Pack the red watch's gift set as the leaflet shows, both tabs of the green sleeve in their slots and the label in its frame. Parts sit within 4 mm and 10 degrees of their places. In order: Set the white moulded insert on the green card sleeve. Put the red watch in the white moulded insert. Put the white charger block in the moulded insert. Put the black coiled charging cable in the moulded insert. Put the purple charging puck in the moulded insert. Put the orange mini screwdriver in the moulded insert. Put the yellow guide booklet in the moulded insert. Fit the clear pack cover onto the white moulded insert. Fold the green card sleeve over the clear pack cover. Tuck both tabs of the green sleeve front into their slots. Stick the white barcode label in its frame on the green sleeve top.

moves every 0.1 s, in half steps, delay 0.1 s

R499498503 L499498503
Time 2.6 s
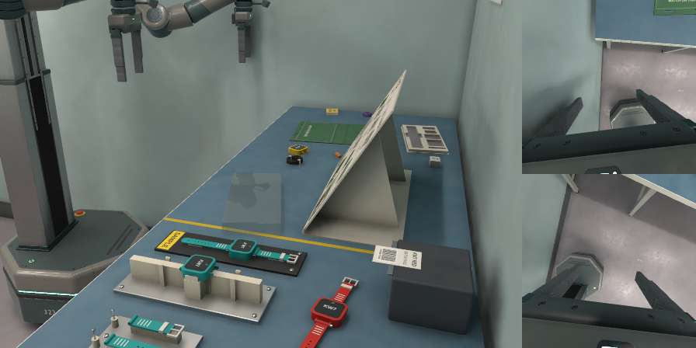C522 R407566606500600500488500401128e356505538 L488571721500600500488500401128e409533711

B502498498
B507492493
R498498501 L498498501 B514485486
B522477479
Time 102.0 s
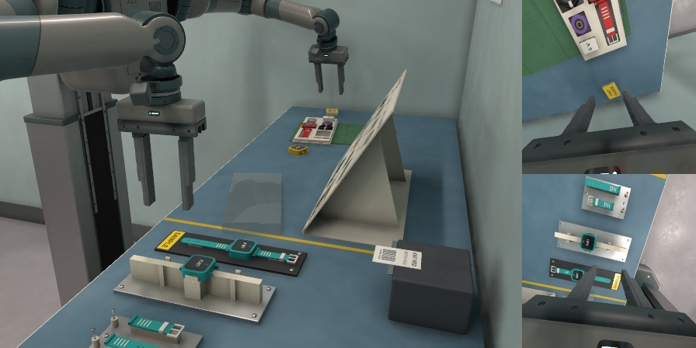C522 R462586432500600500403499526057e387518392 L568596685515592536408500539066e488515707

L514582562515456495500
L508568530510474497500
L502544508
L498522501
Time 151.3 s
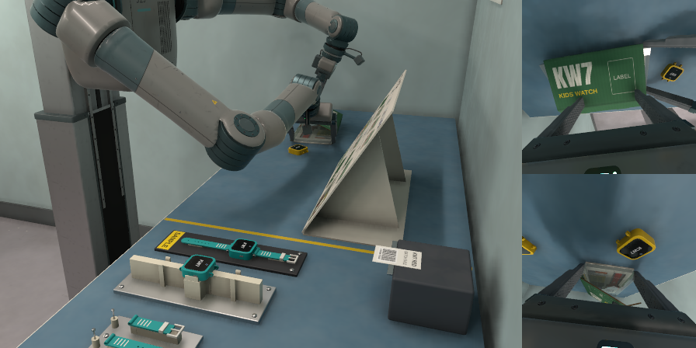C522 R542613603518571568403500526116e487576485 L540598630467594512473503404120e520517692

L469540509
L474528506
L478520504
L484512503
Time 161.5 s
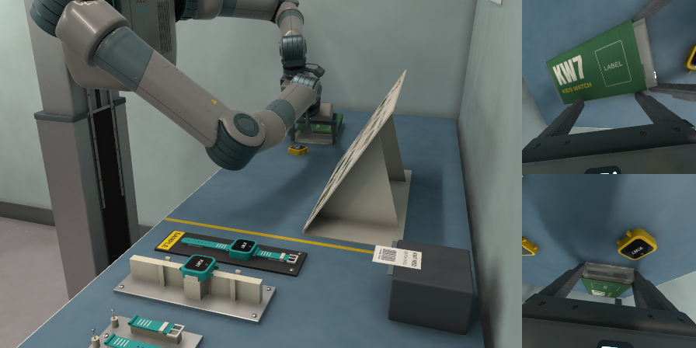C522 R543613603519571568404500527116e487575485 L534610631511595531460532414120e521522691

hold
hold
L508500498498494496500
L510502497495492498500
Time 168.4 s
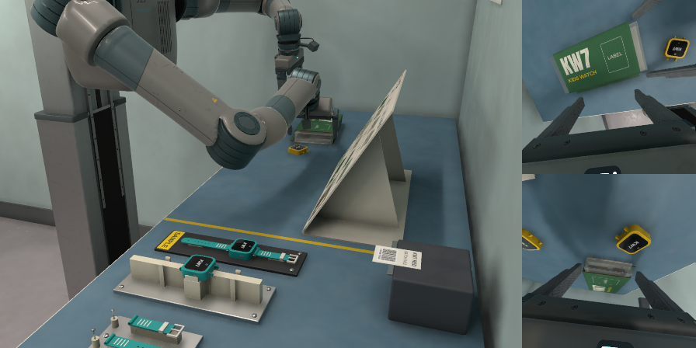C522 R541607601518570569403500526128e487574482 L527594633506599514459515410120e506515704

L489476501
hold
hold
hold
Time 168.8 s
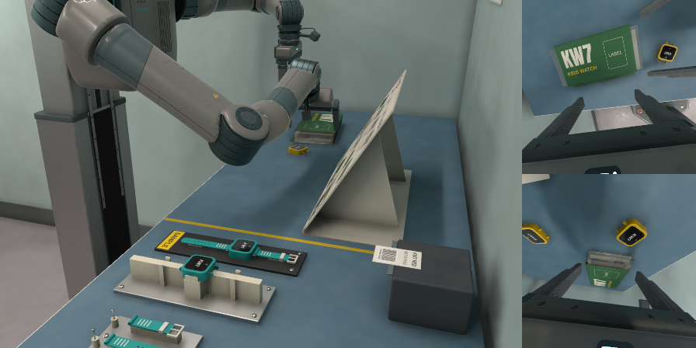C522 R541602600518570569403500526128e489571480 L526590634502600507465507407120e500513709

hold
R497482499
R497464499
R497446499
R497438499
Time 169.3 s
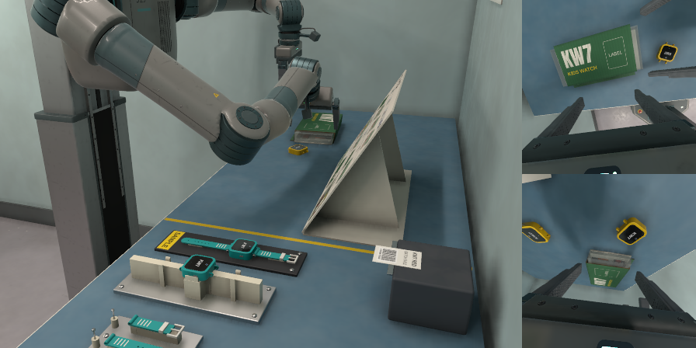C522 R541600600518570569403500526128e489570480 L526590634502600507465507406120e499513709

R496444500
R497456499
R497474499
hold
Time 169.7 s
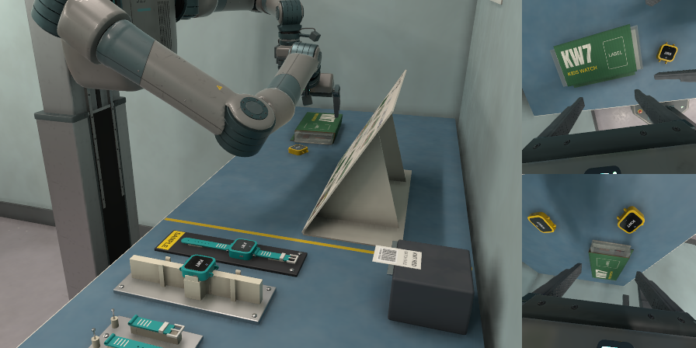C522 R541592600518570569403500526128e492566480 L526590634502600507465507407120e500513709

hold
hold
hold
B500496497
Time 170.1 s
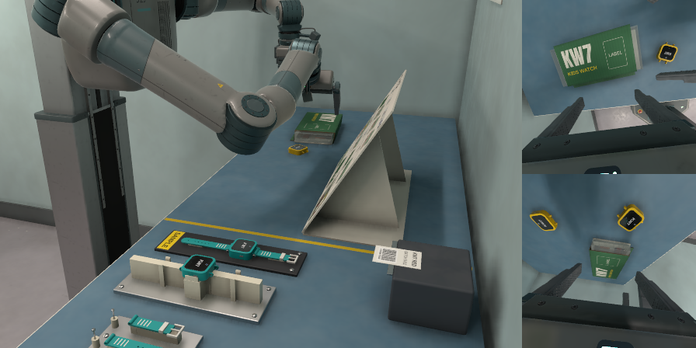C522 R541590600518570569403500526128e492565480 L526590634502600507465507407120e500513709

B498485489
B496470478
B495456467
B494446460
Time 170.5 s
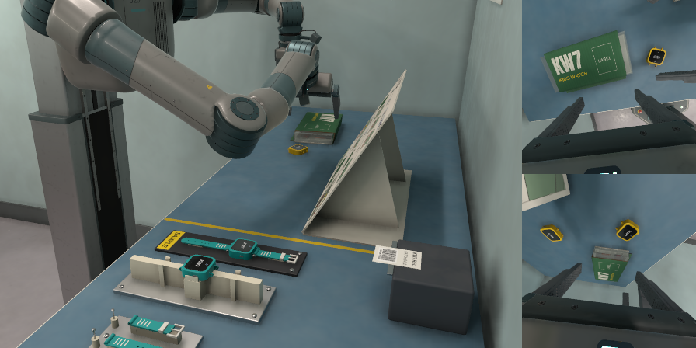C522 R539591588521571567405500530128e487565472 L525590622502600506461507408120e501513701

B493443458
B492445460
B494454465
B495467474
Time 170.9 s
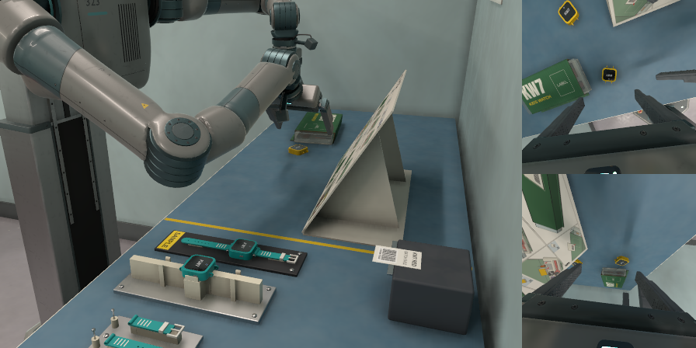C522 R529590549529570565409499541128e464565443 L519590585503600507451508413120e506513668

B498483486
L503502505
hold
hold
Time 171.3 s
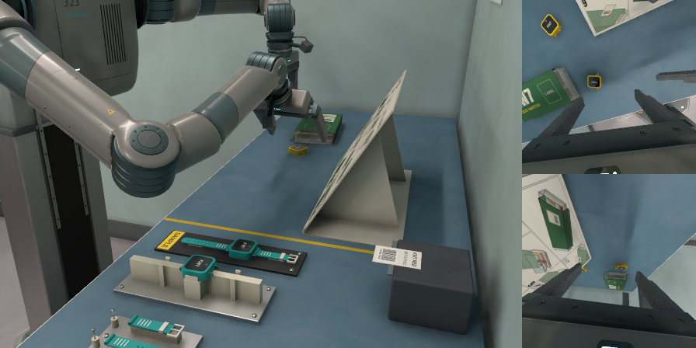C522 R525590540532570564410500545128e454565432 L517590576503600507448508415120e506513655

hold
hold
hold
R497498499
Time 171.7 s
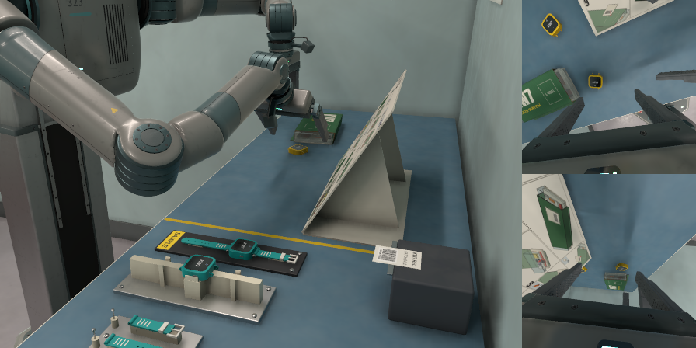C522 R526590540531570564410500545128e454565432 L517590576503600507447508415120e506513655

hold
hold
hold
hold
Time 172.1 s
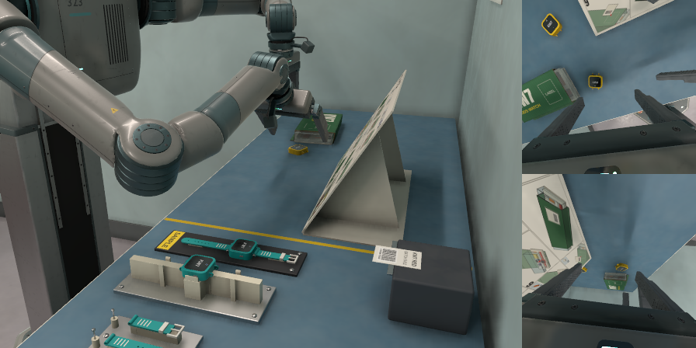C522 R526590540531570564410500544128e454565432 L517590576503600507448507415120e506513655

R489484481496500502500
R477472458493500503500
R461470419489500505500
R445480387487500506500 L497498495502502499460
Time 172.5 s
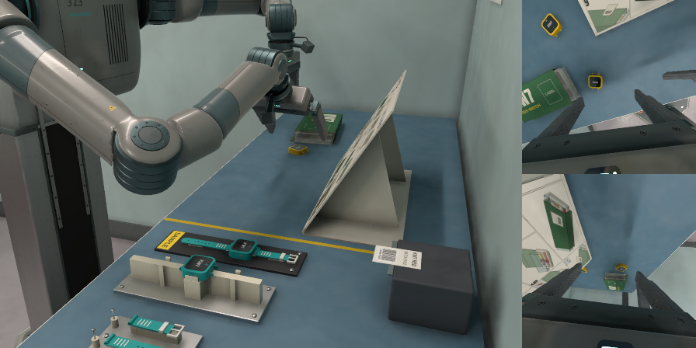C522 R524588536531572562411500545128e454564430 L517590576503600507448507415120e506513655

R435492365486500507500 L500498473505508496460
R428496357484500508500 L505498442510516493460
R427498353484500508500 L508498401513524489460
R428500351483498511500 L508498365516530488460
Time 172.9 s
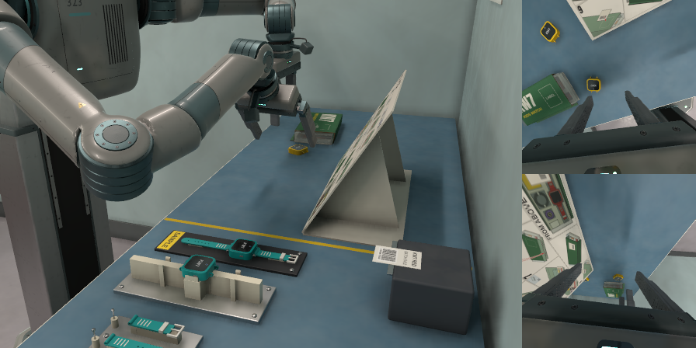C522 R514586515528578556411500545128e447559415 L518590571506599509443511418063e511513651

R427500349483498511500 L506496344517532485482e631504288
R427498349483498511500 L504496334518534482500
R426498351481500511500 L502494330517536481500
R426496351480500510500 L499494329517538481500e566496259
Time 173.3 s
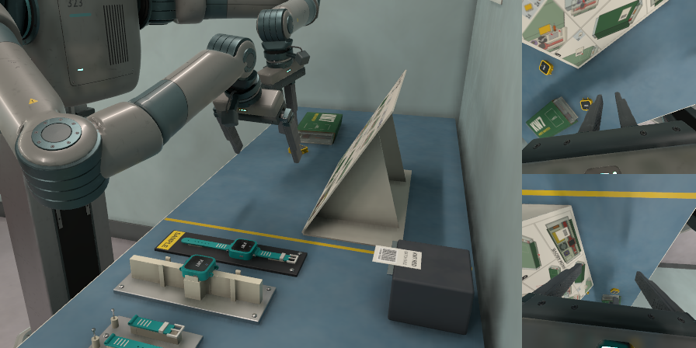C522 R503587491524584548410500545128e435554398 L520590547516597517431524431030e531514620

R427498353480500510500 L498494330516540479500
R426498351480500510500 L498494330515540477500
R426500351481500511500 L498494330512542474500e495436269
R427498353481500511500e408456442 L499494329511542472500e480430281
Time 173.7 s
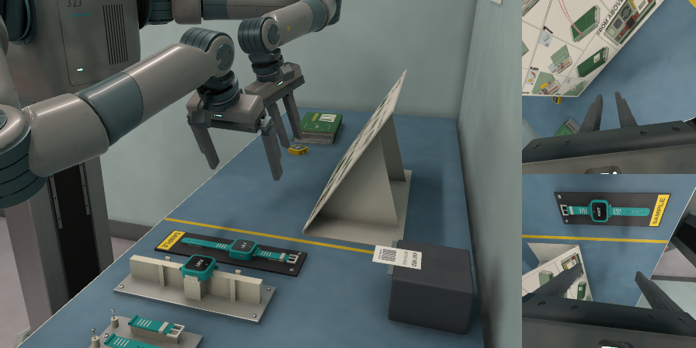C522 R492586466520590539411500545128e420547385 L520589519532592522422538451030e540514581

R427498353479498512500e409454449 L503492332510544471500e461426295
R427496353478498510500 L503492332509544473500e445442309
R428498355480500510500 L507494332508544471500e440458329
R429500354480500510500 L512494332507542472500e436476349
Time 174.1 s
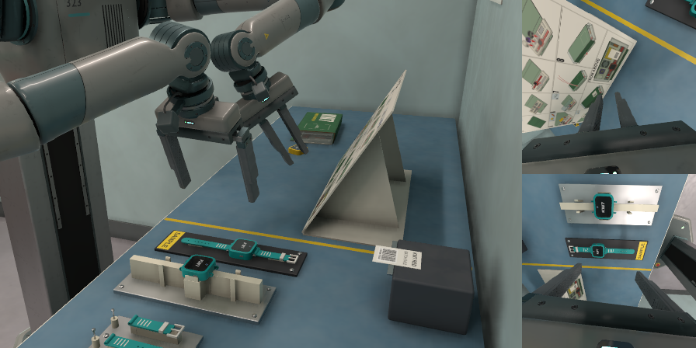C522 R480586442514595529410500544128e404540376 L521589491550585518420553473030e536503546

R429498354480500510500 L515494333504542471500e437494370
R429498354480500510500 L520496335501542470500e434500383
R429498354480500510500 L524496335499542471500
R429498354480500510500 L529496335498542472500e443520414
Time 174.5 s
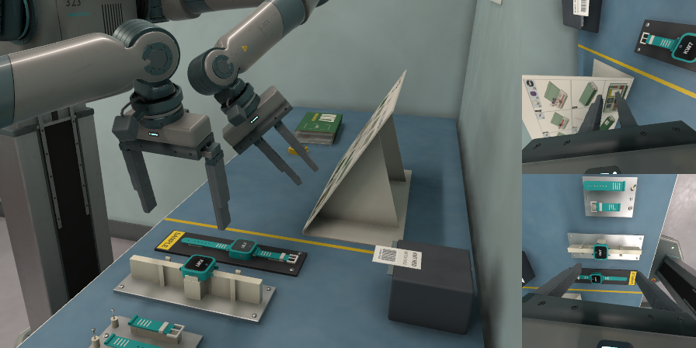C522 R469586418510598519410500544128e388533370 L524588463566575507426566494030e525499522

R429498354482500509500 L536494336497540475500e449530427
R430498356482500509500 L543496341497538475500
R435496365485500510500 L547496350495536476500
R439498378484500508500 L546498366493536477500
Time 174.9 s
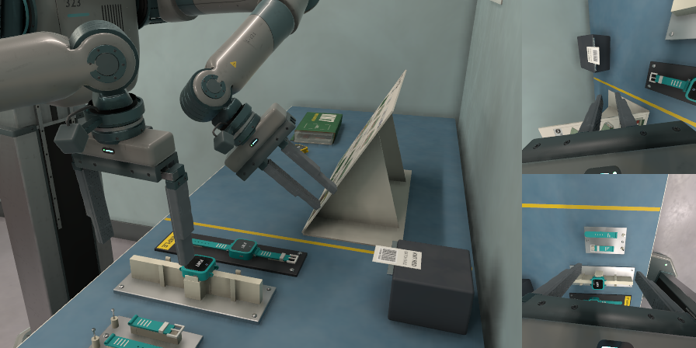C522 R458587394505599509410500544128e374529368 L530588436576564492436577508030e516502509

R450496402486500507500 L542496395492534479500
R463498429486502507500 L532496424493530481500
R478496459 L522496458494520487500
L511500481e504520505
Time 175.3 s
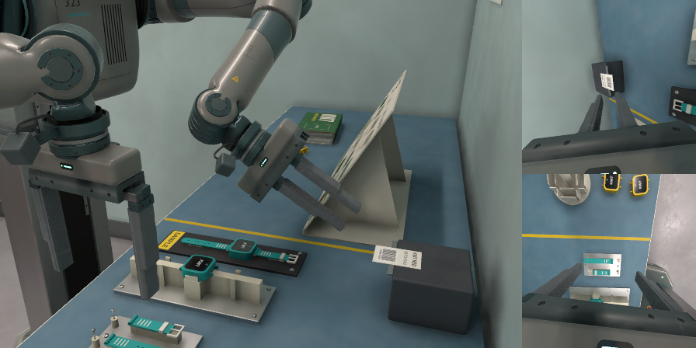C522 R450587377501600502410500544128e365526368 L536587419580555476448584516030e511506503

R496498495496500502500 Le509522509
hold
hold
R499498503 Le504516505
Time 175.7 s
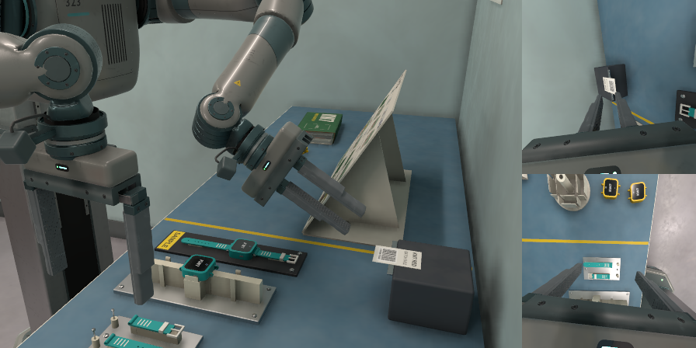C522 R449586376500600500411500545128e365525368 L537587417580553473450585517030e512509503

hold
hold
hold
hold
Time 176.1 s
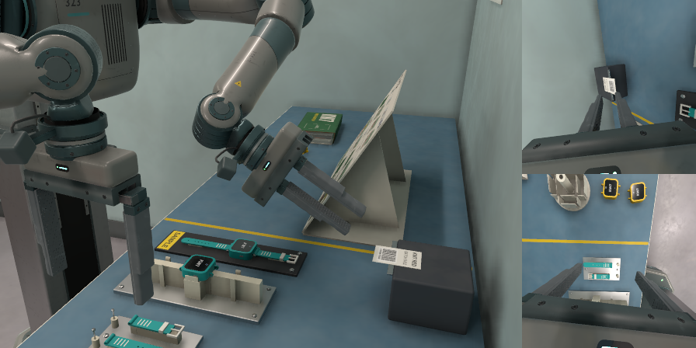C522 R449587376500600500411500545128e365525368 L537587417580553473450585517030e512510504

hold
hold
R500496504 L501498506
R501496506
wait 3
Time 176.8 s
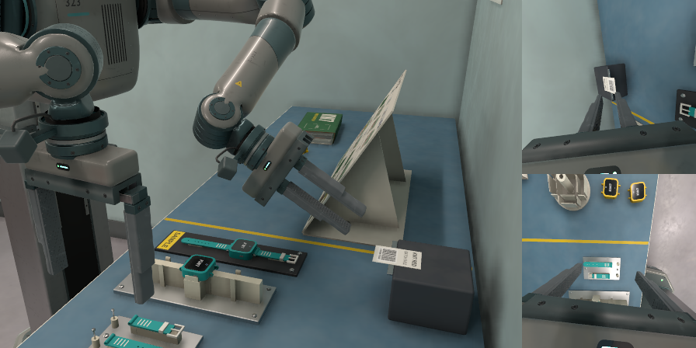C522 R449586376500600500411500545128e365525368 L537587418580553473450585517030e513510504

hold
L509526487493504477500e480552481
L516552474486504458500e466618476
L522566472482504449500e458652478
